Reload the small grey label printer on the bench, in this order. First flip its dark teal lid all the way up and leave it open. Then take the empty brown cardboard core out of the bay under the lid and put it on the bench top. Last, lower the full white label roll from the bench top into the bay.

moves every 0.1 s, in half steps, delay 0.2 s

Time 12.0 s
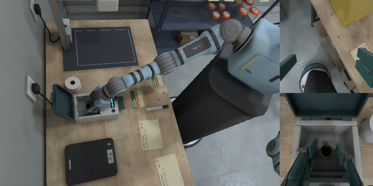C563 R480709326447584489480500598044e561660364 L637681222471594483407476529120e680662274

hold
hold
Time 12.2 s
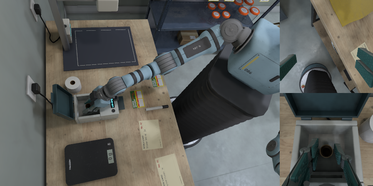C563 R480709326447584489480500598024e561660364 L637681222470594483407476529120e680662274

hold
R501492502500500500493
R501482502500500500504
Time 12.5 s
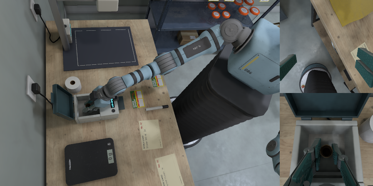C563 R480709326447584489480500598024e561660364 L637681222471594483407476529120e680662274

R501462504500502500500
R503440508500504500500
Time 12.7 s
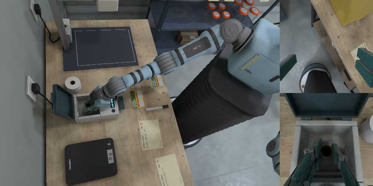C563 R480708326447584489480500598024e561660365 L637681222471594483407476529120e680662274

R510428525500508500500
R519430546500516500500
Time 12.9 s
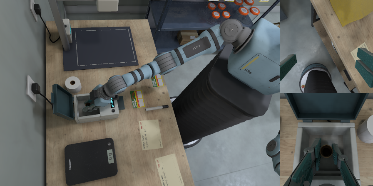C563 R480705327447584489480500598024e561660365 L637681222471594483407476529120e680662274

R526446568502524499500
R532468585500532497500
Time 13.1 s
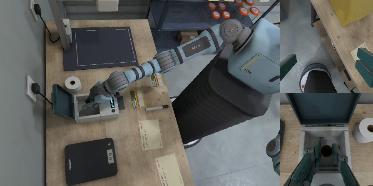C563 R481696330446583491483500599024e560662370 L637681222471594483407476529120e680662274

R535486595500538497500
R537498598502538496500
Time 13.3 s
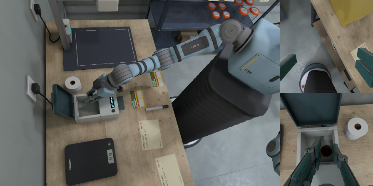C563 R483691335445583494490500599024e560663373 L637681222470594483407476529120e680661273

R538504600502538496500
R537506598502538496500
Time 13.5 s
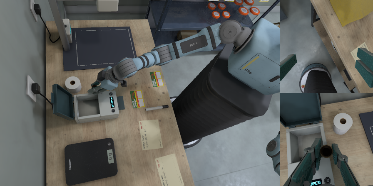C563 R488689347444583502506501600024e560666386 L637681222470594483407476529120e680661273

R535518589502536496500
R531534578502530496500
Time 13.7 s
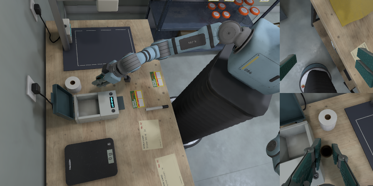C563 R492690357445583509519501598024e560665395 L637681222470594483407476529120e680661273

R525552564502522499500
R519566549502516499500
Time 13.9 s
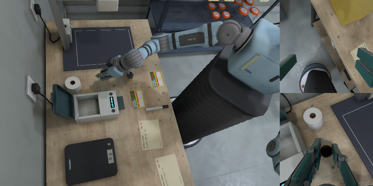C563 R496692366447583516530501595024e561664403 L637681222470594483407476529120e680661273

R513566536500510497500
R510552523499506498500
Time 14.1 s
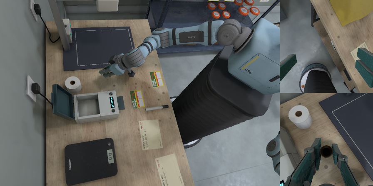C563 R498696371448583519536500593024e561664406 L637681222470594483407476529120e680662273

R507530512500504500500
R504512505
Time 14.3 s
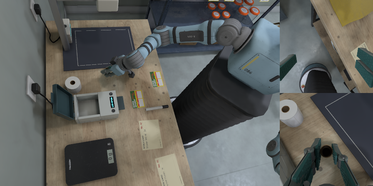C563 R499704375450584522539500592024e563666409 L637681222470594483407476529120e680662273

hold
hold
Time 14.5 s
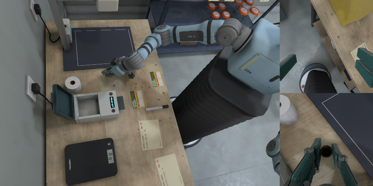C563 R499707376450584522541500591024e564666411 L637681222471594483407476529120e680662274

R500508500
R500518500
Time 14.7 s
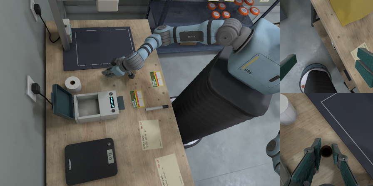C563 R500708376450584523541500591024e564667411 L637681222470594483407476529120e680662274

R500522500
R500522500
